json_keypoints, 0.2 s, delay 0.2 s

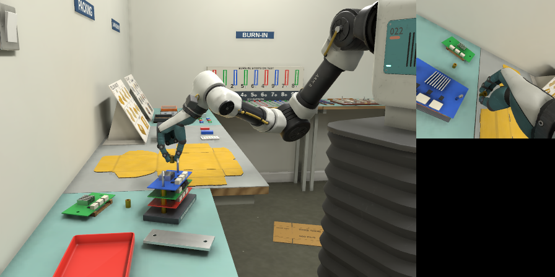R 423 -427 912, -1 0 -100, 77 -64 -1, 6, tips 15 35 125, 24 56 126, 6 56 126, -10 41 60, -21 40 54. Base. Camera 757 500 1190, -42 -88 -22, -90 43 0
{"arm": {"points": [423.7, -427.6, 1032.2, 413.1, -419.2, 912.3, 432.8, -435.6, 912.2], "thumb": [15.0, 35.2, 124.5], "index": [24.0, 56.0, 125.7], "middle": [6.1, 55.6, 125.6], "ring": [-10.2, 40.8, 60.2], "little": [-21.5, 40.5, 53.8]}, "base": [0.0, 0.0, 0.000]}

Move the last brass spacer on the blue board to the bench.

{"arm": {"points": [422.6, -432.5, 958.5, 414.5, -426.3, 838.6, 429.9, -439.0, 838.5], "thumb": [17.0, 42.2, 122.5], "index": [23.2, 52.8, 124.6], "middle": [5.9, 52.7, 124.3], "ring": [-10.2, 41.8, 59.2], "little": [-20.8, 39.6, 54.3]}, "base": [0.1, 0.1, 0.000]}
